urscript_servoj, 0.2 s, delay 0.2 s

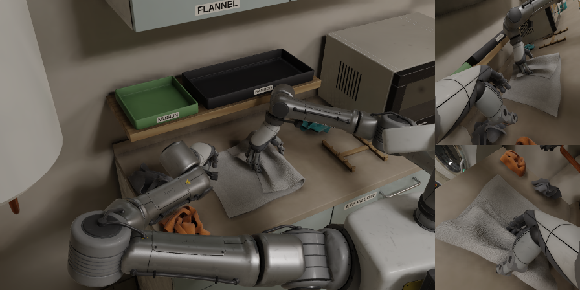R joints 80 14 -60 66 86 -82 -38, 681 90 39, 6 -30 -95, -19 93 -31, 80, tips 11 3 134, 25 99 135, 7 99 135, -11 99 132. L joints 31 105 -40 138 62 -26 39, 536 334 152, 22 -13 -97, -83 50 -26, 59, tips 12 -13 134, 25 -89 136, 7 -89 135, -12 -89 131. Torso joints 661. Base. Camera -419 521 996, 78 -18 -61, -23 -97 -1
servoj([1.4024, 0.2443, -1.0451, 1.1482, 1.5083, -1.4372, -0.6566]) # right
rq_move(57) # right
set_thumb([0.011, 0.003, 0.134]) # right
set_index([0.025, 0.099, 0.135]) # right
set_middle([0.007, 0.099, 0.135]) # right
set_ring([-0.011, 0.099, 0.132]) # right
servoj([0.5398, 1.8252, -0.6917, 2.4078, 1.0793, -0.4475, 0.6853]) # left
rq_move(109) # left
set_thumb([0.012, -0.013, 0.134]) # left
set_index([0.025, -0.089, 0.136]) # left
set_middle([0.007, -0.089, 0.135]) # left
set_ring([-0.012, -0.089, 0.131]) # left
set_torso([0.661])
set_base([0.000, 0.000, 0.0000])

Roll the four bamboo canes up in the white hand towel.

servoj([1.4076, 0.2299, -1.0525, 1.1379, 1.5012, -1.4370, -0.6482]) # right
rq_move(96) # right
set_thumb([0.011, 0.011, 0.134]) # right
set_index([0.025, 0.095, 0.136]) # right
set_middle([0.007, 0.096, 0.135]) # right
set_ring([-0.011, 0.100, 0.131]) # right
servoj([0.5401, 1.8249, -0.6920, 2.4067, 1.0813, -0.4470, 0.6833]) # left
set_thumb([0.013, -0.013, 0.134]) # left
set_ring([-0.011, -0.090, 0.131]) # left
set_base([0.000, 0.000, 0.0001])
